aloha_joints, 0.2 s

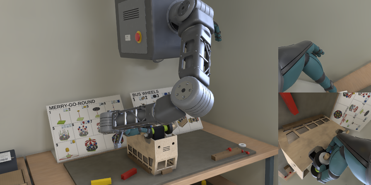R joints -28 35 -104 97 -105 -81 5, -71 -53 191, 96 -14 -23, 5 94 -35, 28, tips 16 17 107, 16 77 108, 7 44 74, -10 41 65. L joints 49 34 -27 125 40 -115 44, 495 190 552, 0 0 -100, -100 0 0, 96, tips 15 12 123, 21 -106 124, 4 -106 125, -13 -107 122. Torso joints 580. Base. Camera -603 -1075 589, 43 88 -19, 89 -45 -6
[0.862, 0.594, -0.468, 2.188, 0.702, -2.009, 0.767, 1.00, 0.015, 0.012, 0.123, 0.021, -0.106, 0.124, 0.004, -0.106, 0.125, -0.013, -0.107, 0.122, -0.487, 0.605, -1.815, 1.700, -1.840, -1.406, 0.082, 0.29, 0.016, 0.017, 0.107, 0.016, 0.077, 0.108, 0.007, 0.044, 0.074, -0.010, 0.041, 0.065, 0.580, 0.000, 0.000, 0.000]

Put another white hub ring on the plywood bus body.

[0.861, 0.595, -0.467, 2.189, 0.702, -2.009, 0.768, 1.00, 0.015, 0.012, 0.123, 0.021, -0.106, 0.124, 0.004, -0.106, 0.125, -0.013, -0.107, 0.122, -0.509, 0.591, -1.824, 1.680, -1.856, -1.426, 0.079, 0.30, 0.016, 0.016, 0.107, 0.016, 0.077, 0.108, 0.007, 0.044, 0.074, -0.010, 0.041, 0.066, 0.581, 0.000, 0.000, 0.000]
